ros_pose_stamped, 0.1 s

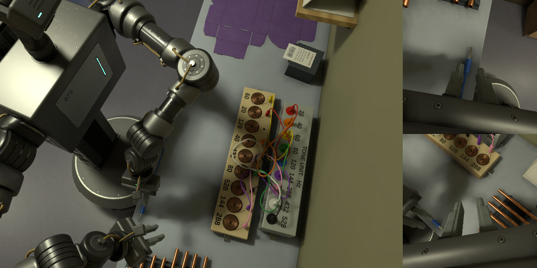R 491 -281 217, 41 47 -78, 86 -48 17, 23. L 377 -211 74, 9 -50 -86, -99 -17 0, 22. Base. Camera 628 -289 1138, -15 33 -93, 91 41 0
right_pose: {position: {x: 0.4913, y: -0.2810, z: 0.2175}, orientation: {x: -0.800, y: -0.500, z: -0.318, w: 0.096}}
right_gripper: {position: 0.0225}
left_pose: {position: {x: 0.3771, y: -0.2105, z: 0.0736}, orientation: {x: 0.738, y: -0.622, z: 0.200, w: 0.167}}
left_gripper: {position: 0.0225}
base: {forward: 0.0000, left: 0.0000, turn_left: 0.000}

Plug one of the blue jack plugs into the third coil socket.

right_pose: {position: {x: 0.4913, y: -0.2818, z: 0.2171}, orientation: {x: -0.800, y: -0.500, z: -0.318, w: 0.096}}
left_pose: {position: {x: 0.3788, y: -0.2139, z: 0.0620}, orientation: {x: 0.730, y: -0.620, z: 0.218, w: 0.187}}
base: {forward: 0.0001, left: 0.0000, turn_left: 0.000}
